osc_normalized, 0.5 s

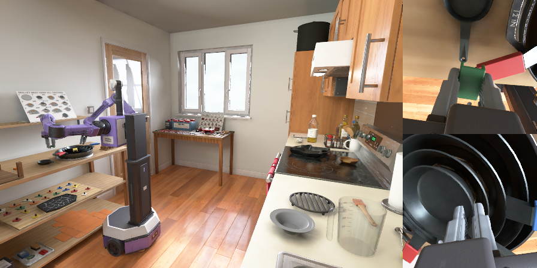R 437 79 114, 16 31 -94, -41 -84 -35, 12. L 416 380 158, 0 0 -100, -18 -98 0, 28. Base. Camera -1265 1535 574, 34 -92 -19, -94 -34 0

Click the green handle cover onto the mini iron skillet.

[0.208, 0.237, 0.150, 0.127, 0.404, 0.088, 0.75, -0.169, -0.367, 0.003, -0.004, 0.001, 0.471, 1.00, 0.000, 0.000, 0.000]
